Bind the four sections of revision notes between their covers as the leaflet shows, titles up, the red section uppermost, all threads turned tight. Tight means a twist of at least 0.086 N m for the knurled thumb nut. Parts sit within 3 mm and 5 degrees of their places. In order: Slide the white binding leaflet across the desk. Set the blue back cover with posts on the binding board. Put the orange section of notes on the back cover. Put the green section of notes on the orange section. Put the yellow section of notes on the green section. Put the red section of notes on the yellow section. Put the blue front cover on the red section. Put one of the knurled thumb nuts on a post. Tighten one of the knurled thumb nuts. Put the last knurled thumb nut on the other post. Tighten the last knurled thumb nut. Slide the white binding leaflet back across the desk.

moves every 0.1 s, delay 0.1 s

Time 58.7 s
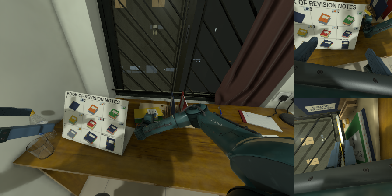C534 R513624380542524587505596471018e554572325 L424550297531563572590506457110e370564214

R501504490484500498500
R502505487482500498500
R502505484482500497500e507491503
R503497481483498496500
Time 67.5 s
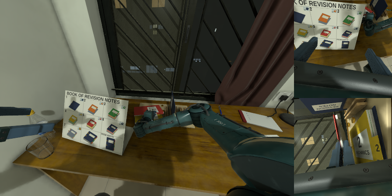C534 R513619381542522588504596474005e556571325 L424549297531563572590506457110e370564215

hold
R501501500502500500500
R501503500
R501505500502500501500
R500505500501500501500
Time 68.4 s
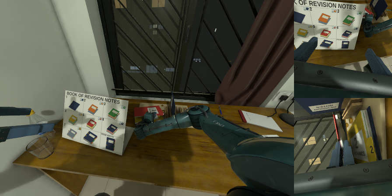C534 R513622381542520588503597476005e555574324 L424549297531563572590506457110e370564215

R500505501
hold
hold
R500499498497500499510
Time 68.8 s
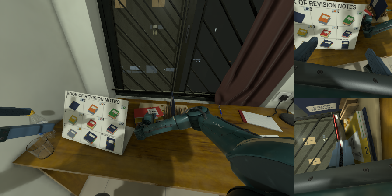C534 R513624381542521588503597476005e555575324 L424549297531563572590506457110e370564215

R500499496493500499523
R500500493488500498500
R501502490484500498500e506489504
R502504487482500498500
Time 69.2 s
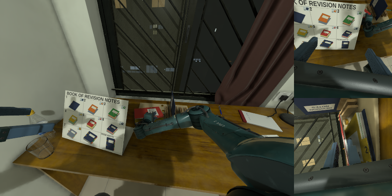C534 R513624379543531585506593463028e557572325 L424549297531563572590506457110e370564215

R502505484482500497500
R503499481483498496500
R504490482485496495500
R505479491488492494500
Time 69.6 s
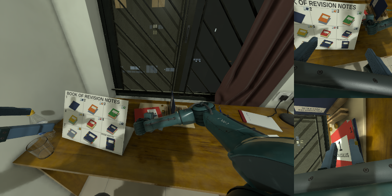C534 R514624372543549576511580441028e561568325 L424549297531563572590506457110e370564215

R505472501490487492500
R508467508491485491500
R510468511491485491500
R512469514491485491500
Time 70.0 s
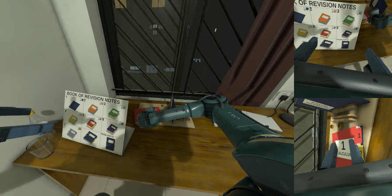C534 R517612372535556575532568434028e571558326 L424549297531563572590506457110e370564215

R515470516491485491500e528472495
R517472517491485491500e527474493
R519474518491485491500e526477491
R520476519491484491500
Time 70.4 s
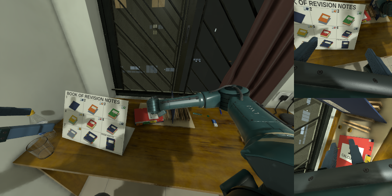C534 R524599379526562574555554436028e582547323 L424550297531563572590506457110e370564215

R521478520491484491500
R521481520492485491500
R521483520492485491500
R520485519491484491500
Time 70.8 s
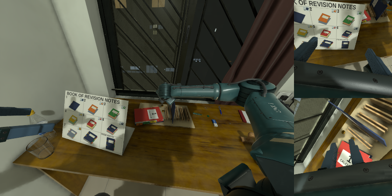C534 R532591388518568571575537445028e591541319 L424550297531563572590506457110e370564215

R519488517491484491500
R518492516491485491500
R517495515491485491500
R514499513492484491500
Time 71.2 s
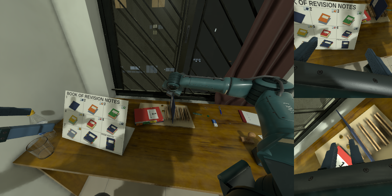C534 R540586395513575565589519460028e595539316 L424550297531563572590506457110e370564215

R512502510492484491500
R510506507491485491500
R507508505492486492500
R504507503494489493500
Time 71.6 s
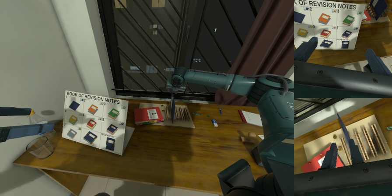C534 R545588399509582557598503480028e595538316 L424550297531563572590506457110e370564215

R502505502496493495500
R501503501
hold
R501500500500500500500
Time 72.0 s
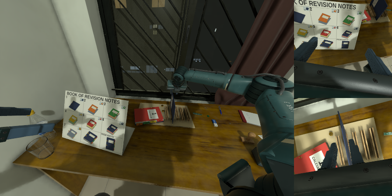C534 R546590400509584554599497489028e594538317 L424550297531563572590506457110e370564215

hold
R500500500
R500501500
R501505503
R502510506
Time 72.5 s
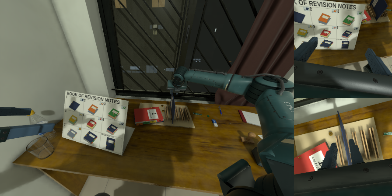C534 R546590400509584554599497489028e594538317 L424550297531563572590506457110e370564215

R502517510
R502521513e492504505
R502523514e490505507
R502520514e490506506
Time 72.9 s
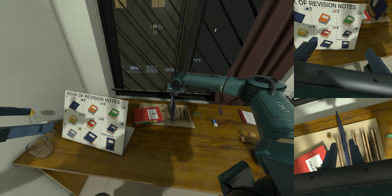C534 R547599405509584554599497488028e591541319 L424550297531563571590506457110e370564214

R501517511
R501513508
R501506505
hold
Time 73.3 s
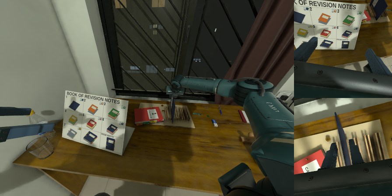C534 R548604409509584554599497489028e588543321 L424550297531563572590506457110e370564215

hold
R500500499500500500473
hold
R500500500
hold
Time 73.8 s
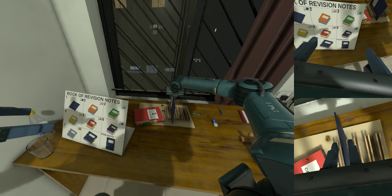C534 R548604409509584554599497489013e588543321 L424550297531563572590506457110e370564215

hold
hold
hold
hold
R500492500
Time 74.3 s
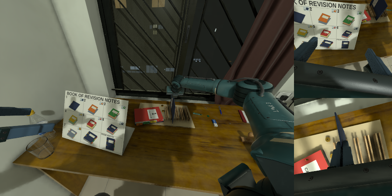C534 R548604409509584554599497489002e588543321 L424550297531563572590506457110e370564215

R499483500
R499470500
R500462499501501501500
R501463497504504504500
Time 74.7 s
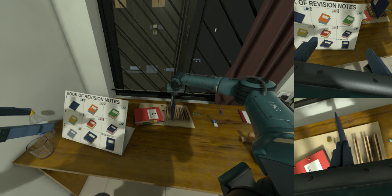C534 R547595409509584554599497489002e589539320 L424550297531563572590506457110e370564215

R502469495507507507500
R503480494509510510500
R501487493509511511500
R498492492510511511500
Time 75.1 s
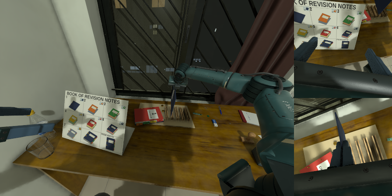C534 R548584407506578562597510478002e596538316 L424550297531563572590506457110e370564215

R495494491510511510500
R493496490510511510500e508501494
R490498489510512511500e505501496
R487500489510512511500
